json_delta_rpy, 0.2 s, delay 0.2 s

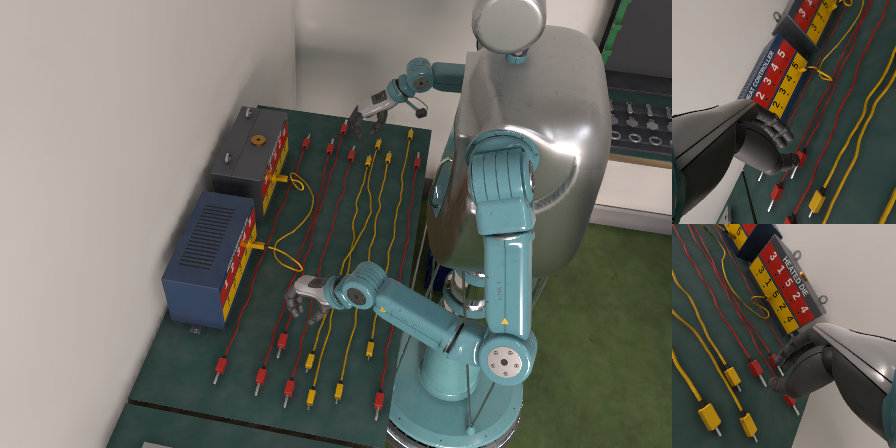R 342 -338 870, 16 -10 -98, 94 33 11, 19, tips 15 29 124, 24 64 125, 6 64 125. L 369 285 870, 18 11 -98, -89 43 -12, 19, tips 15 -30 124, 24 -64 125, 7 -64 125. Base. Camera 181 1093 2048, 11 -67 -73, -98 -19 3

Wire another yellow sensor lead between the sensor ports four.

{"right": {"position": {"x": -8.9, "y": -11.2, "z": -13.4}, "rotation": {"roll": -0.1, "pitch": 2.6, "yaw": -7.7}}, "left": {"position": {"x": -7.8, "y": 14.1, "z": -14.0}, "rotation": {"roll": 0.1, "pitch": 3.0, "yaw": 7.3}}}
